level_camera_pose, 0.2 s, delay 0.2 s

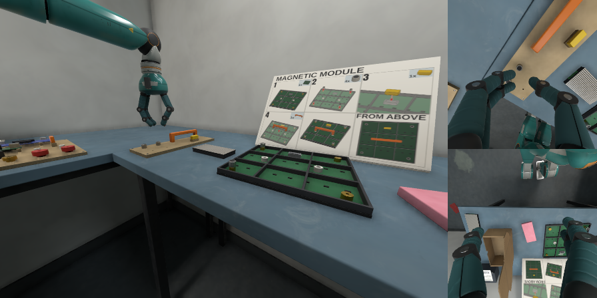R 232 -143 -9, 0 100 0, -84 0 54, 126, tips 0 -75 146, 12 74 147, -12 74 147. L -228 47 520, 0 100 0, 100 0 -2, 21, tips 0 19 146, 12 -19 146, -12 -19 147. Base. Head 33 16. Camera 941, 0 27 96, 100 0 0
R558464248500600500416500554126t500500500i500500500m500500500 L443512380500600500600500498021t500500500i500500500m500500500 B500500500 E500500

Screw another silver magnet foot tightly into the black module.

L442518380500600500600500499021 E499500
